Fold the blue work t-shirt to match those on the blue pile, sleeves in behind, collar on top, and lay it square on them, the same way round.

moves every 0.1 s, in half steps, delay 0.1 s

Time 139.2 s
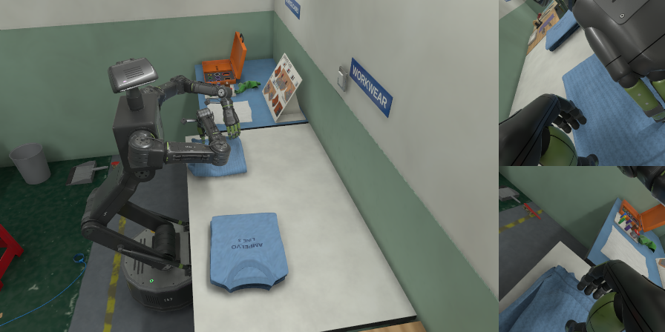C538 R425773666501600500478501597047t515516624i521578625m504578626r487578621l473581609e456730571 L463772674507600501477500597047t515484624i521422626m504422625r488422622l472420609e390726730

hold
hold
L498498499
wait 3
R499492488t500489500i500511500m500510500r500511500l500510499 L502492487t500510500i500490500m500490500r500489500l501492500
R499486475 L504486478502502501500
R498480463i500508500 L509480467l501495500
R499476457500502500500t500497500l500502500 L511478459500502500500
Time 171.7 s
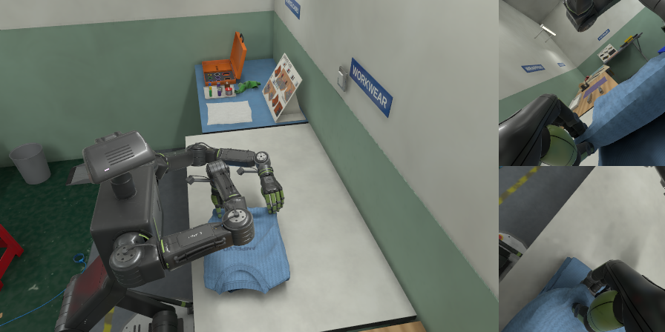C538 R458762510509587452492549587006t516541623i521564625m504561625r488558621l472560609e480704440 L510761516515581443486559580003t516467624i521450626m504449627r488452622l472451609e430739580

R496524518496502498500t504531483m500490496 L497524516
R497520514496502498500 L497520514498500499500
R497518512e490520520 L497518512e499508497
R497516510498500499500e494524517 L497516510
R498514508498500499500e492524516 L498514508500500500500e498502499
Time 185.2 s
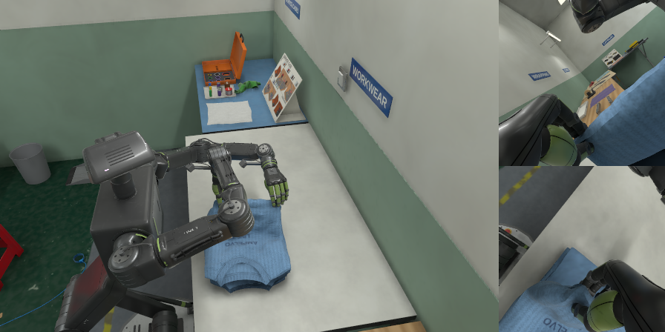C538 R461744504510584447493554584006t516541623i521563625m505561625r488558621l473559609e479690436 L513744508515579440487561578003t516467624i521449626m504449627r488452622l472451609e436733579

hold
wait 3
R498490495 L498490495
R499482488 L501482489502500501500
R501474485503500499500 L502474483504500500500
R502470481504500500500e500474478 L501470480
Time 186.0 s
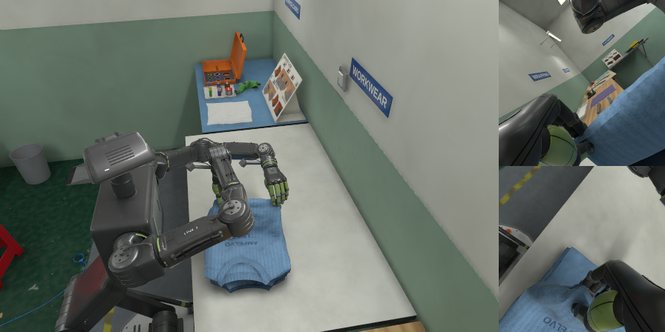C538 R461742502510584447493554584006t516541623i521563625m505561625r488558621l473559609e480689434 L513741507515579441487561578003t516467624i521449626m504449627r488452622l472451609e437732579

R504464478504500500500e496460471 L504464478504500500500
R505460476504500500500e498466468 L505460476506500501500
R504458473506500501500e501480465 L506456474506500501500
R507458472506500501500e501486465 L509456473507498499500
R509458473506500501500 L510460474
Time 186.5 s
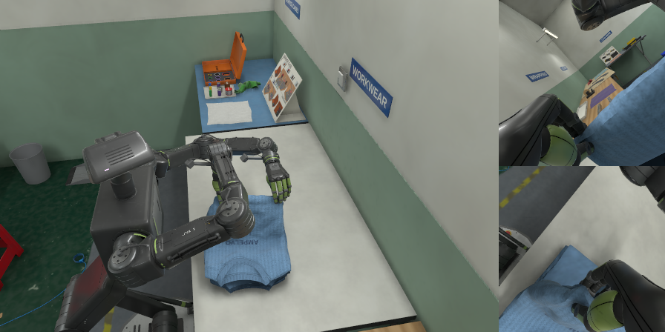C538 R463732497510587452492549587006t516541623i521563625m505561625r488558621l473559609e479682425 L515732501515582445487556581003t516467624i521450626m504449627r488452622l472451609e442725576

R510460474506500501500 L510460474504500500500
R512464475504500500500 L511464477506500501500
R513470477504502500500 L513468477507500499500
R513474482504500500500 L513474482504500500500
R512478484504500500500 L512478484504500500500
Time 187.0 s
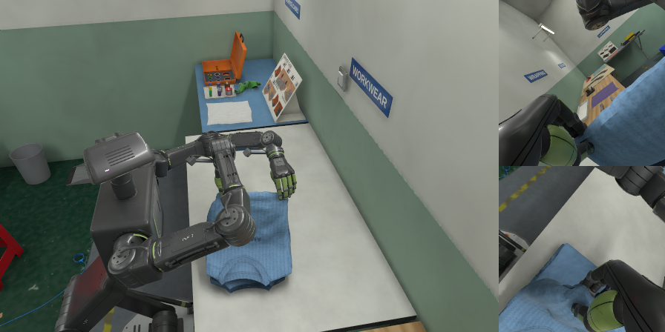C538 R467723491509590456493544589006t516541623i521563625m505561625r488558621l473559609e480680417 L518723495515585450487552584003t516467624i521450626m504449627r488452622l472451609e448719571

R508482488 L511484487
R504488491 L506486492503500499500
R503494495 L500492496
hold
hold
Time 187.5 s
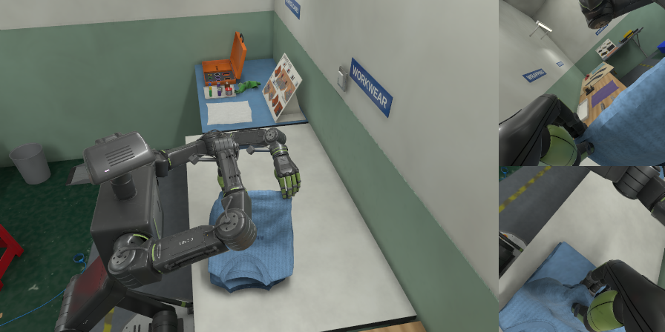C538 R469720489509590458492543590006t516541623i521563625m505561625r488558621l473559609e480679415 L520720493514586452487550586003t516467624i521450626m504449627r488452622l472451609e450717569

R496498498503500499500 L499498497
L499498497
R497498496500500500500
R499498497
hold
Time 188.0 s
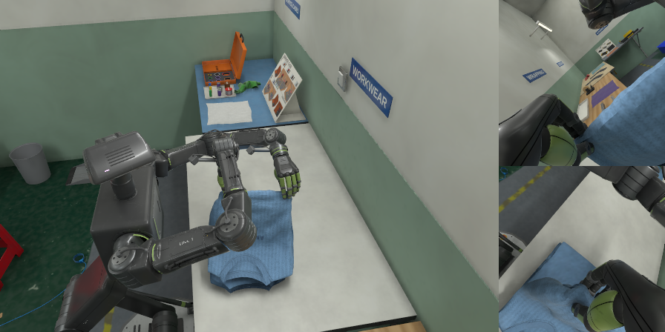C538 R469720489509591458492542590006t516541623i521563625m505561625r487558621l473559609e480680414 L521720493515586452487550585003t516467624i521450626m504449627r488452622l472451609e450717569

hold
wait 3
R495504502 L496502503
R492510507498500499500 L494510508498500499500
R491516514 L489516513497500501500e487508514
R491520518496500498500 L488520516496500500500
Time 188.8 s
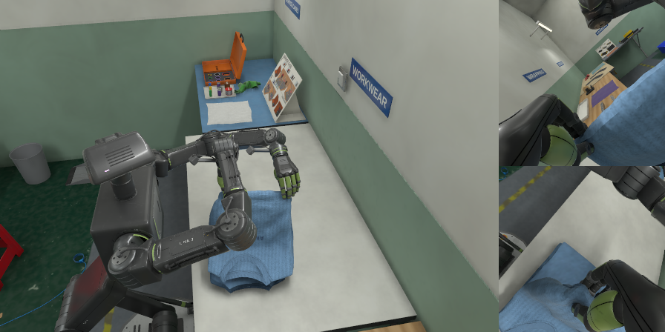C538 R468722490509590458492543590006t516541623i521563625m505561625r487558621l473559609e480680417 L520722495515586451486551585003t516467624i521450626m504449627r488452622l472451609e449718571

R488524521494500499500 L488524521496500500500
R487528523 L489530523496500500500
R489532523496502500500 L489530523494500499500
R490534524494500499500 L489534523494500499500
R490534526494500499500 L488536525494500499500
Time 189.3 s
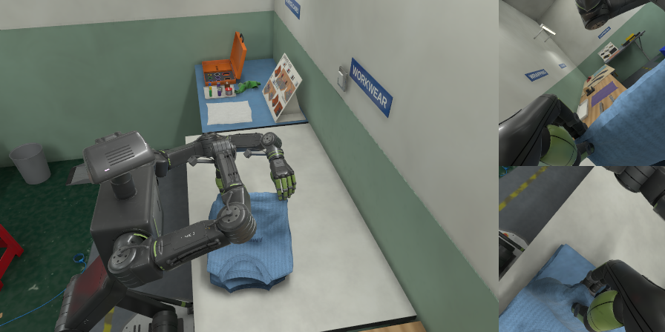C538 R465730497509588453492548588006t516541623i521563625m505561625r488558621l473559609e480683426 L517730501515583446486555582003t516467624i521450626m504449627r488452622l472451609e443725575

R490534526495500497500e493506537 L490536526496500500500
R490534524495500497500 L491534522496500500500
R492532521496500498500 L490530520494500499500
R492528516496500500500 L492528516
R493524514496500500500 L495524515497500501500
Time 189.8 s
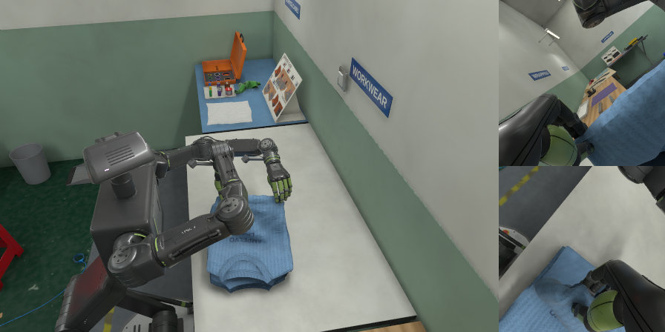C538 R464739503510585449493552585006t516541623i521563625m505561625r488558621l473559609e479685434 L515738508515580442487559579003t516467624i521449626m504449627r488452622l472451609e439730578

R497518512 L497518512497500501500
R497514507498500499500 L496514509498500499500
R496506503 L496508503
hold
hold
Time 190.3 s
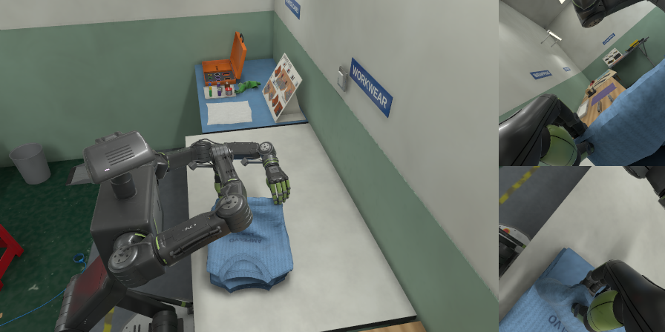C538 R463744506510584446493554584006t516541623i521563625m505561625r488558621l473559609e478688438 L515744511515579441487561578003t516467624i521449626m504449627r488452622l472451609e436734578

hold
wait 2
R496498498 L497498501
L496498505
R496498498 L494498508e497494505
R496500500 L496498509e495494506
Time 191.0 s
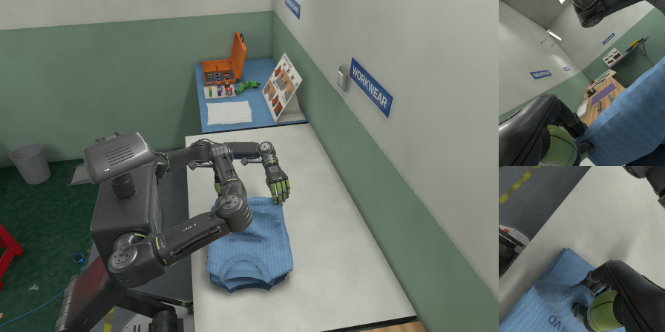C538 R463744506510584447493554584006t516541623i521563625m505561625r488558621l473559609e478688438 L514744512515579441487561578003t516467624i521449626m504449627r488452622l472451609e436733578

R495500502 L496498509498500499500
R495500502 L495500511
R496500503 L494500513
R496504505 L496502513
R496510509 L496510513
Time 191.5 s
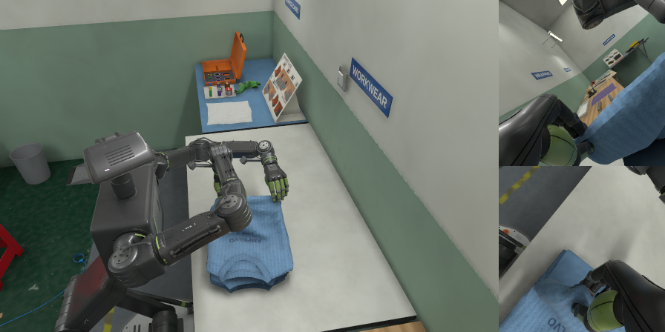C538 R462745507510584447493554584006t516541623i521563625m505561625r488558621l473559609e477688439 L514744515516579440487562578003t516467624i521449626m504449627r488452622l472451609e434733580

R496516513 L496518513
R497526521 L497526516
R497534525503500499500 L497532514
R495540524 L496540513
R496542522e497544525 L497542512
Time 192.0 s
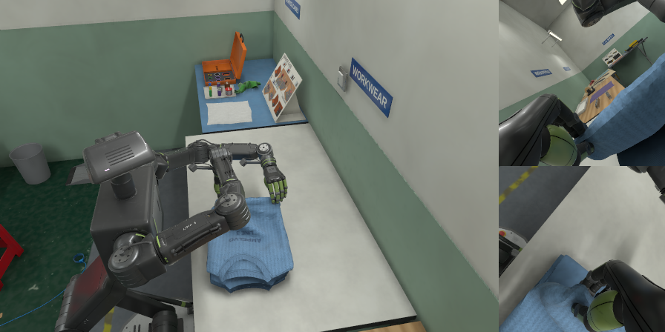C538 R461753514510584447493554584006t516541623i521563625m505561625r488558621l473559609e476693445 L513753520516578440487562577003t516467624i521449626m504449627r488452622l472451609e432737580

R496540522 L497540512
R495538520503500499500 L498538513
R497536516e496540518 L497536512502502501500
R497534514e497546512 L497534510
R497534512502502501500e495542515 L497534510
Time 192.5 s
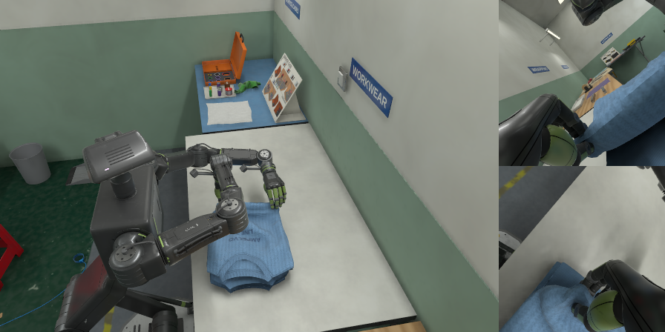C538 R461763519510585448493553585006t516541623i521563625m505561625r488558621l473559609e475702450 L513763524515579440487562578003t516467624i521449626m504449627r488452622l472451609e432740579

R497532512e495538511 L496532509
R497528510e493538510 L497524507e501508498
R497528507 L497526505e499506497
R497520505503500499500 L499518506
R498516504 L496518503
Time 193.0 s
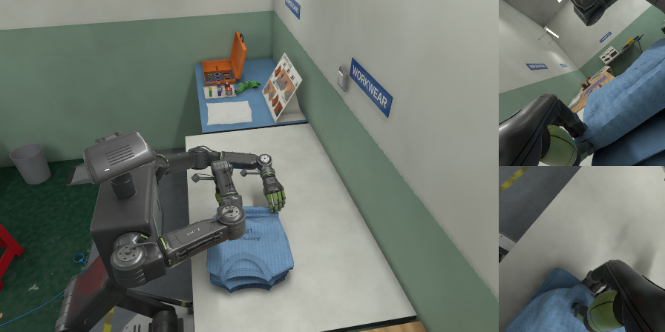C538 R460772523510586449493552585006t516541623i521563625m505561625r488558621l473559609e474713453 L513772527515579440487561578003t516467624i521450626m504449627r488452622l472451609e432742578

R499508502 L498510499
R498502499
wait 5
Lt504463483i498523489m501514492
Rt501518492i499490497m499498498r500504500l499507501 Lt502475490i499510495m500503496r499491501l497492502
Rt499490500i500508500m499513500r500518501l498518502 L498498499t500502499i501485501m500486500r498476502l498478503
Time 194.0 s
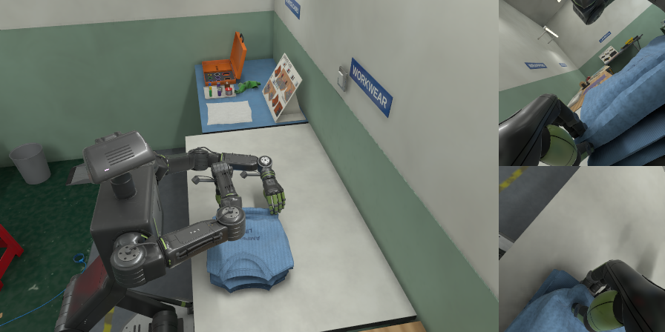C538 R460774523510586449493551586006t516541623i521563625m505561625r488558621l473559609e474714453 L513773527515579440487561578003t516467624i521449626m504449627r488452622l472451609e432743577

Rt499470501i500521500m499520500r500523501l499521501 Lt499523500i500468500m500470500r499468500l499468501
Rt499465501i500522500m500518500r501519500l501518499 Lt499529501i500468499m500469499r501476499l502475499
Rt500472501m500514500r500512499l501513498 Lt500524500i500477498r502489498l502486498
Rt500490500i500505500m500507500r500506499 Lt500509499i500492499r501492499l503492498
Rt500499500m500503500 Lt500501500
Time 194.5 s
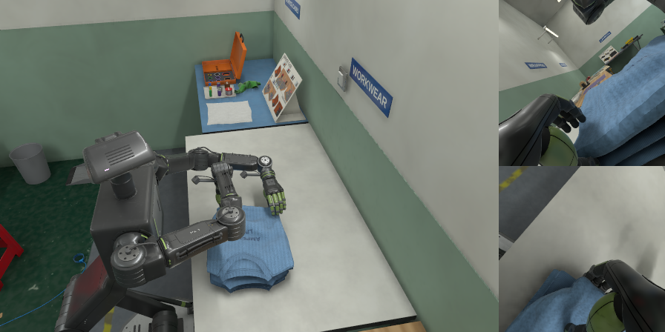C538 R460774523510586449493551586064t515506624i521586625m504584626r488584622l472586610e474714453 L513773527515579440487561578063t515493624i521414625m504415626r488420622l471416611e432743577

Rt500502500i500499500r500501500 Lt500499500l501497499
R498498499t500502500 Li500501500r500498500
hold
Lm500501500
hold
R498498499 L498496499
hold
R497498501 L497498501
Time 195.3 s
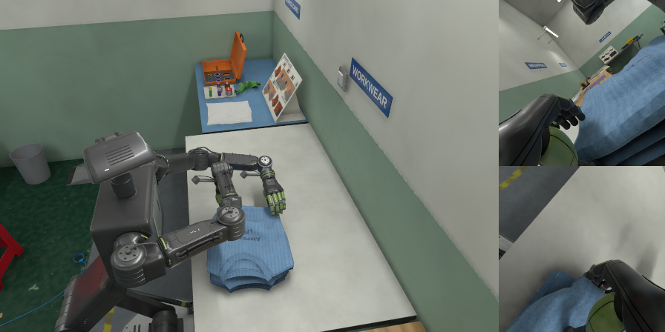C538 R460774524510586449493551586062t515508624i521585625m504586626r488586621l472588609e473714453 L513773527515579440487561578062t515492624i521415625m504415625r488414622l473412610e432743577

L497498501
R497496501 L498496504
R498496504502498501500 L498494504503500499500
R498494504504498500500 L497494505
R498494504506500501500 L497494505502500501500
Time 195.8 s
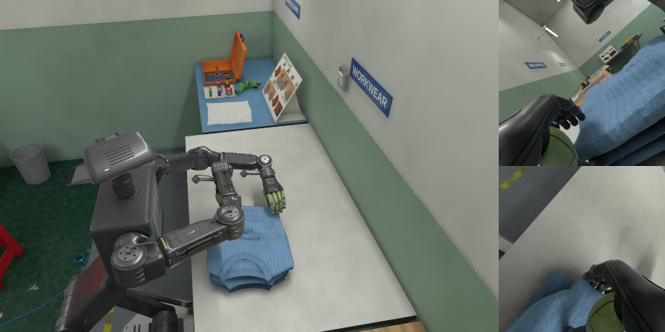C538 R460773525510586450492551586062t515508624i521585625m504586626r488586621l472588609e473714454 L513773529515579441487561578062t515492624i521415625m504415625r488414622l473412610e431742578

R499494506506502501500 L497494505504500502500
R497494505506500501500 L497494507504500500500
R497492507506500501500 L498492508504500500500
R497492507507500499500 L497492510504500500500
R498492508507500499500 L497490510506500501500
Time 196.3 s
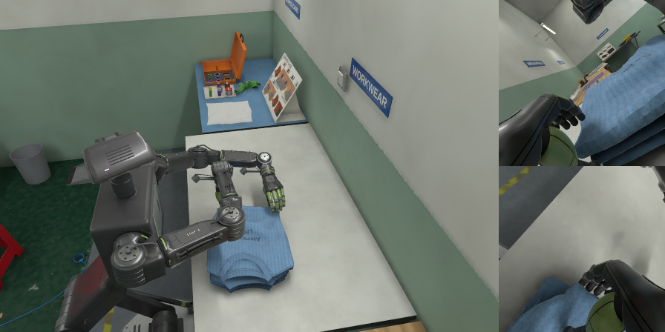C538 R460772528509589456492545589062t515508624i521585625m504586626r488586621l472588609e473714453 L512772532515581444487558580062t515492624i521415625m504415625r488414622l473412610e431741579

R498490508509500500500 L497490512506500501500
R498488508511500501500 L497488510507500499500
R497488507511500501500 L497488510509500500500
R497486507511500501500 L496486509509500500500
R497484505511500501500 L497484507508500502500
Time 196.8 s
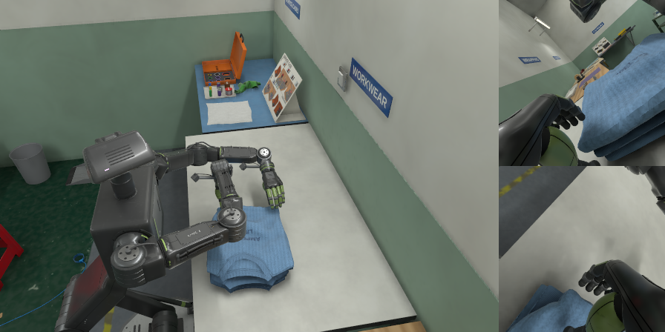C538 R460770531509593464492536593062t515508624i521585625m504586626r488586621l472588609e475714451 L512769535515585450487552584062t515492624i521415625m504415625r488414622l473412610e431738581

R498482504511500501500 L498480508511500501500
R498478504513500502500 L499476506511500501500
R500474504513500502500 L497472505511500501500
R498470504513500502500 L497470505511500501500
R496468503515500501500 L497466505513500502500
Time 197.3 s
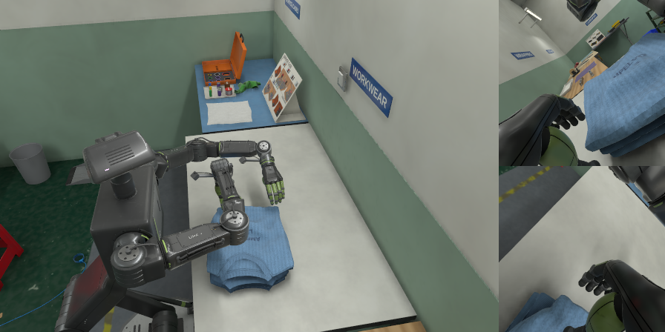C538 R460764533507597475492526596062t515508624i521585625m504586626r488586621l472588609e477714448 L512764538514590459486543589062t515492624i521415625m504415625r488414622l473412610e431733583

R497468501515500501500e510480485 L496466503513500502500
R498480499 L498478499509500500500e502480505
R499490497
hold
hold
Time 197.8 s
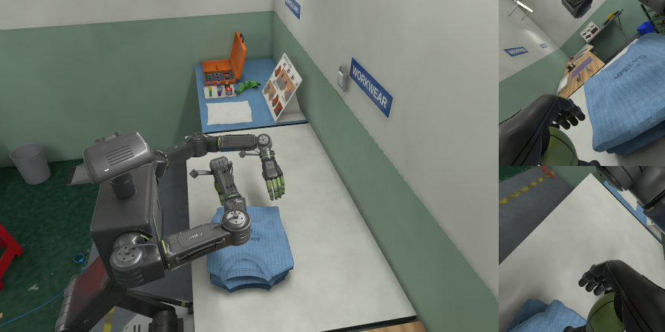C538 R459760534507598481492519598062t515508624i521585625m504586626r488586621l472588609e478710445 L511759539513593464486537592062t515492624i521415625m504415625r488414622l473412610e431729584

R501490494t500494500i500506500m500506500r500506500l500505498 L498492499t500505500i500495500m500494500r500495500l500495498
R503482490502500501500t500483500i500517500m500518500r500518500l500514494 L497484501502500501500t500517500i500483500m500482500r500484500l500488495
R504474487t500481499i500517500m500519500l500514494e505478489 L496478500504500502500t500519499m500480500r500482500l500488495e503496499
R505470485t500487498l500511495e504464487 L496476500504500502500l500490496e504488502
R509466482502502501500i500504499r500506500l500504498e505466485 L496474503504502502500i500495499r500494499l500494497
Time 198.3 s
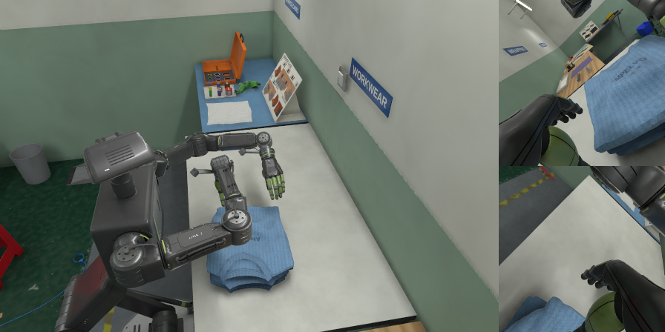C538 R461755531506598482492518598096t515490624i521603625m504605626r488603622l472603603e479706443 L511756539512593466486536592096t515511624i521398625m504395626r488396622l472399604e431727584

R510462480i500503499l500502499 L496470505505502503500l499496498
R511458477501500503500r500502500e506472478 L494468504505500503500
R514456471501500503500e506464474 L494466504505500503500r500499500
R514454467503502504500 L494464504505502503500
R517454461 L494464504506502505500
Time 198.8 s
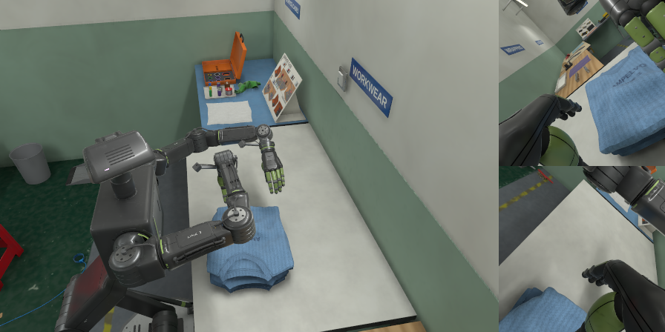C538 R464745526505598483492517598096t515488623i521606624m504606626r487607622l472605602e481699437 L510749541510595470486531594096t515512623i521394624m504394626r488393621l472395602e432723585

R521454457501500503500 L494460504506502505500
R523454453501500503500 L493460505507502503500
R524458450503502504500 L493462505507502503500
R524462445 L493462505507500503500
R526468442504502502500 L491462505509500504500
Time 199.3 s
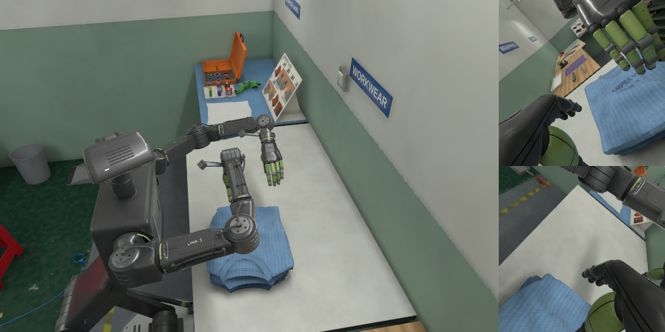C538 R470734514501599486493514599096t515488623i521606624m504606626r487607622l472605602e483695425 L508739543505597476486525596096t515512623i521394624m504394626r487393621l472395602e434718584

R528472438 L491464505509502504500
R531474431504502502500 L491466505507502503500
R534476425504502500500 L491468505505500503500
R536476422504502500500 L489468504504498500500
R538478418504502500500 L488468506504500500500
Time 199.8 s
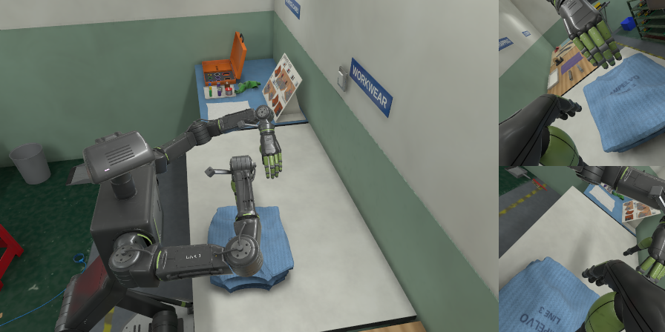C538 R480726494501600490495510599096t515488623i521606624m504606626r487607622l472605602e484697402 L506730546502598482486518597096t515512623i521394624m504394626r487393621l472395602e435712584

R537478414504502500500 L488470506506500501500
R538480412504500500500e484510423 L489474504506500501500
R541482411504500502500e479510423 L490474502504500500500
R539484410504502502500e478512431 L490476502504498500500
R539488410e474510434 L489478504506498501500
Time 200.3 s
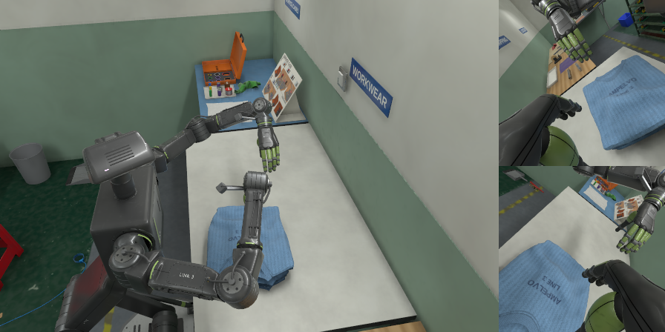C538 R490722473500600495495505600096t515488623i521606624m504606626r487607622l472605602e481699385 L504723547502599486485514598096t515512623i521394624m504394626r488393621l472395602e435709584

R538488412503502499500 L489480504e500486500
R536490417504502500500 L492482503504500502500e498486499
R534492421 L492482503
R533494427502502501500 L493486501504500500500
R531496433 L492488503
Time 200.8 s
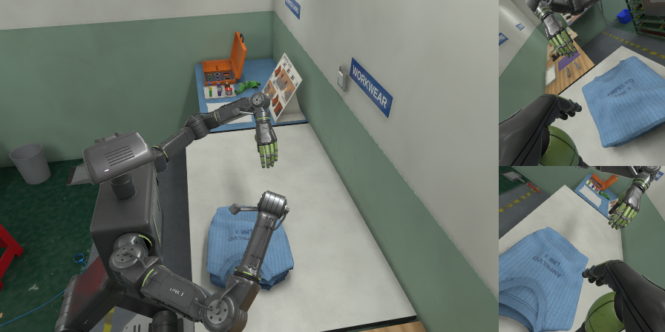C538 R502720449500600498497502600096t515488623i521606624m504606626r487607622l472605602e472703367 L501719549502600491485509598096t515512623i521394624m504394626r487393621l472395602e434705584

R525496439503500499500 L492490503502500501500
R522496446503500499500 L493490501502500501500
R517498455 L494492499
R516498463 L494494499503500499500
R508498479500500500500
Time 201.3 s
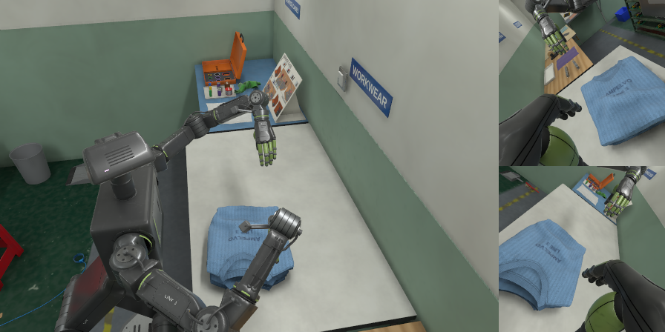C538 R508719436500600500498500600096t515488623i521606624m504606626r487607622l472605602e469705362 L500717549501600493485507599096t515512623i521394624m504394626r487393621l472395602e434704585

L497496501
hold
hold
hold
hold
hold
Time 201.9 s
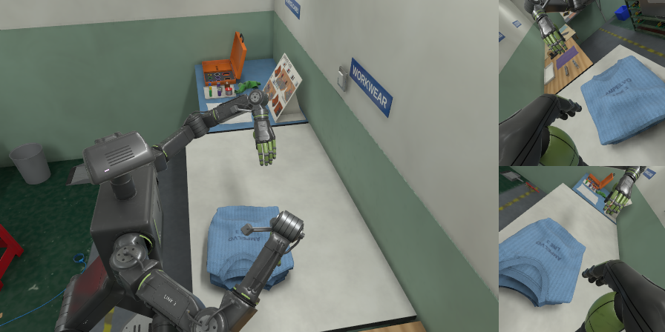C538 R508719434500600500498500600096t515488623i521606624m504606626r487607622l472605602e468705361 L500717550501600493484507599096t515512623i521394624m504394626r487393621l472395602e433704585

R497498501
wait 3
Lt505497501i500497499
Lt533477502i501490496m500492499r500497499
Lt557447489i503475486m501481495r499488496l498496498
Lt552420469i505468477m501467487r497474487l494491493
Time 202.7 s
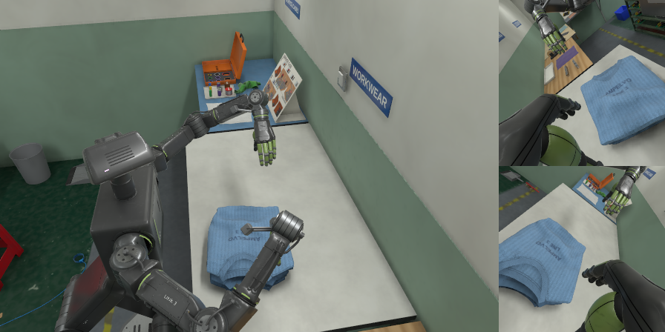C538 R508719435500600500498500600096t515488623i521606624m504606626r487607622l472605602e468705361 L500717550501600493484507599091t550490624i522383619m504385624r487388620l471395602e433704585

Lt515412454i505472476m501464480r496473484l490484486
Lt486435462i503486486m500479487r496478483l491485485
Lm500490491r498488489l494490489
Lt486489495m500495494r499493493
Lt492495498m500495495l498496496
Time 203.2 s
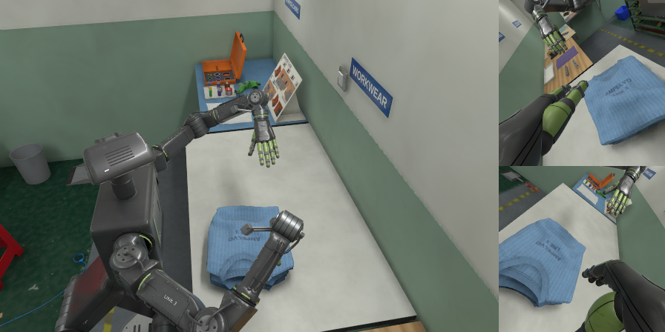C538 R508719435500600500498500600096t515488623i521606624m504606626r487607622l472605602e468705361 L500717550501600493484507599031t560399576i527357597m504350604r483357599l461380589e433704585

L495500496500498500500l499497497
L493506492498496499500l499498497
L488512488496494498500l500498498
L486516484496490498500t501500500l500499498
L483520481496488498500
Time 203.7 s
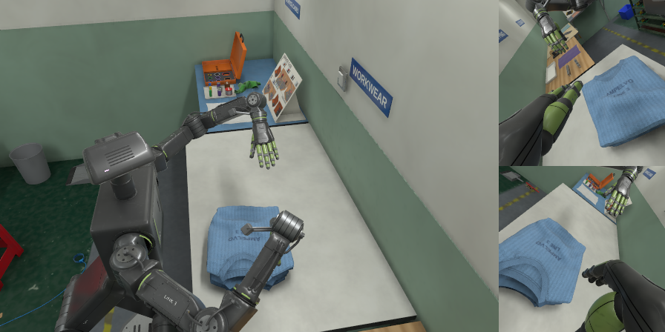C538 R508719435500600500498500600096t515488623i521606624m504606626r487607622l472605602e468705361 L498719547502600492480509598030t556396574i527357597m504346602r483355598l460378586e430706587

L478524476495486497500t499500500
L476528471493484497500t497499500
L476532471494482495500t496499500l500498498
L474536467494480495500t499500500
L473538465491480496500l499498497
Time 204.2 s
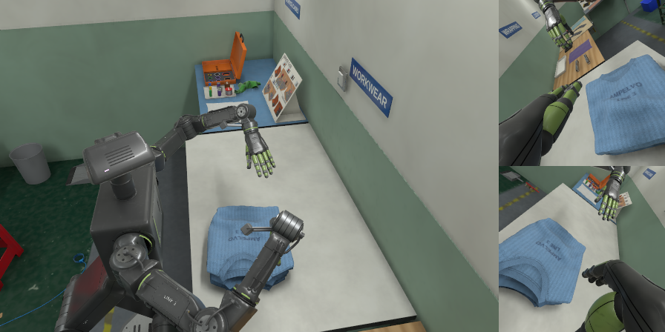C538 R508719435500600500498500600096t515488623i521606624m504606626r487607622l472605602e468705361 L493728539508599487465514592029t554396574i527357597m504346602r483355598l461377586e418712593

L472540462489478495500
L472544462491476496500
L473546460491474496500
L474546458490474493500l500498498
L475548459490472493500
